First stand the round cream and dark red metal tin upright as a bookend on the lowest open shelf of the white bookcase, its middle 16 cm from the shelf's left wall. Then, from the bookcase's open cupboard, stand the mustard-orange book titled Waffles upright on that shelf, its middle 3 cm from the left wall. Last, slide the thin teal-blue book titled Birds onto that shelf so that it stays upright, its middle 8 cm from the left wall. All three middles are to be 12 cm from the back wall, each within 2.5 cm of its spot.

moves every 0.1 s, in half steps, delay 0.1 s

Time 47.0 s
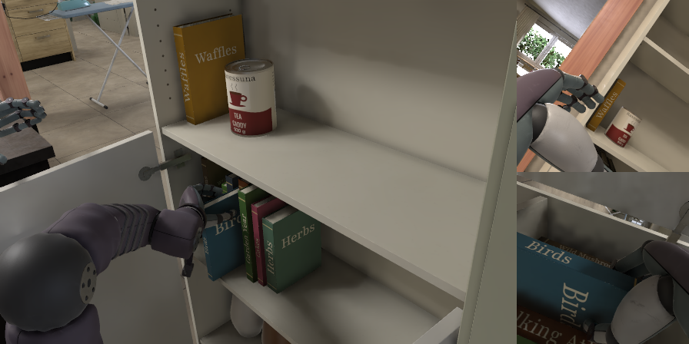C528 R469646475565538566428500570018t515525640i521558641m504557641r487558636l472556621e437579343 L378583455597504477477542412114t515524637i521391641m504391641r487390636l472389618e304584359

Rt501510497i499496498m500497498r500494500
Rt502520494i499491496m500493498r500498499
Rt503527491i499487495m500492497r501497499
Rr501496498
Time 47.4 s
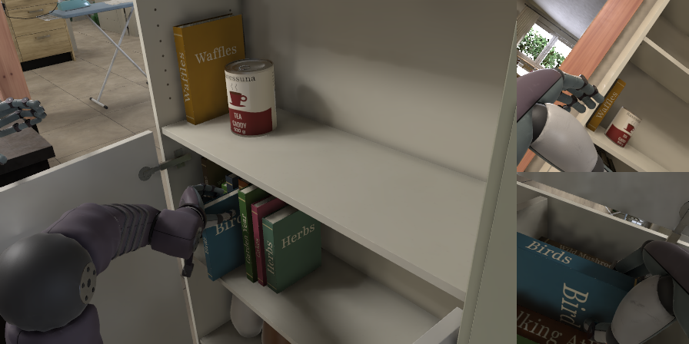C528 R469646475565538566428500570015t515527639i521557640m504556640r487556636l472554621e437579343 L378583455597504477477542412114t515524637i521391641m504391641r487390636l472389618e304584359

Rt502526492i499486495m501491497e490500503
Re483498503
R495490494
R485480487
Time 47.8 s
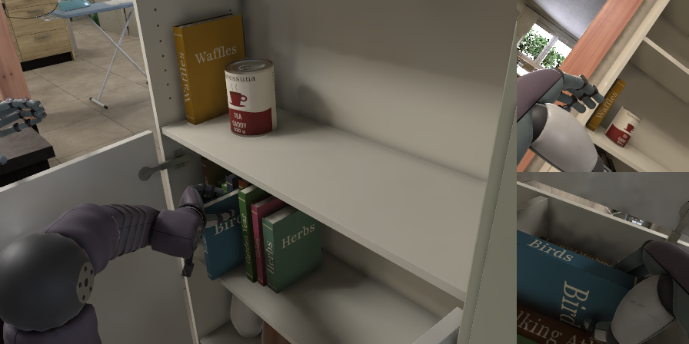C528 R469646475565538566428501570014t516527639i520557641m505556641r487556636l472554621e435579343 L378583455597504477477542412114t515524637i521391641m504391641r487390636l472389618e304584359

R467468471498500499500
R447454457497500498500
R431446445496500495500
R420440440495500496500
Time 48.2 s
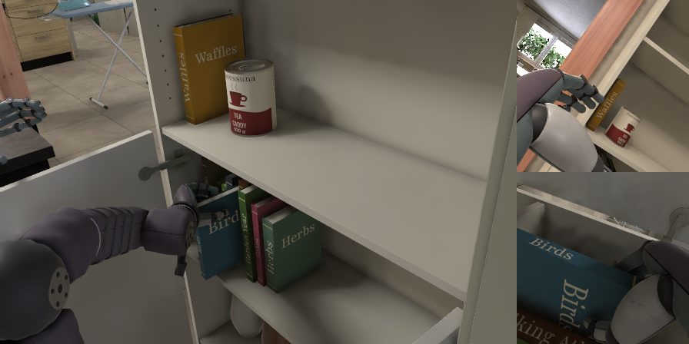C528 R463642471565538566428502570014t517527639i520557641m505556641r487555636l472554621e425579336 L378583455597504477477542412114t515524637i521391641m504391641r487390636l472389618e304584358

R408436443495500496500
R398432451496498499500t499525492i499485494
R389426459497496500500
R387420465496496502500
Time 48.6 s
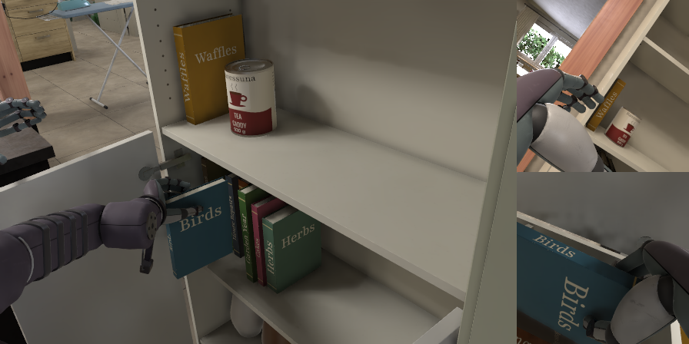C528 R449632462565539565428505569014t517528639i520557641m505556641r488554635l472554621e410582323 L378583455597504477477542412114t515524637i521391641m504391641r487390636l472389618e304584359

R400406475
R419390486
R445374497498500499500e482510487
R465362507500502497500t497525491i499485493e500500503
